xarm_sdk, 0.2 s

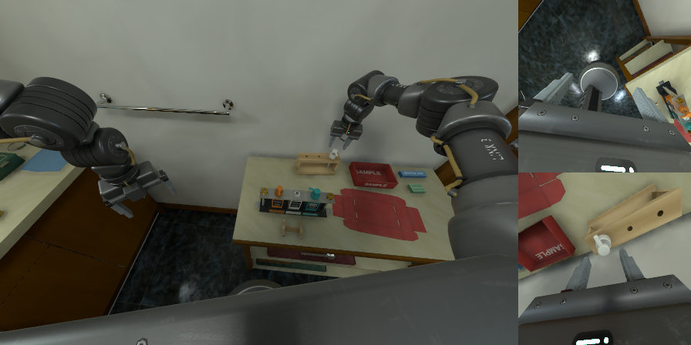R 659 -443 994, 11 -5 -99, 39 92 0, 52. L 401 261 1103, 0 0 -100, 47 -88 0, 110. Camera 125 -10 1537, 61 -8 -79, -13 -99 0
right.set_servo_cartesian([659.1, -442.6, 993.5, 180.0, 7.0, 157.0])
right.set_gripper_position(404)
left.set_servo_cartesian([400.9, 260.6, 1102.8, 179.9, 0.0, 28.2])
left.set_gripper_position(850)

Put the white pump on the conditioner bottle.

right.set_servo_cartesian([658.5, -442.6, 986.4, 180.0, 7.0, 157.0])
left.set_servo_cartesian([400.9, 260.7, 1102.7, 179.9, 0.1, 28.2])
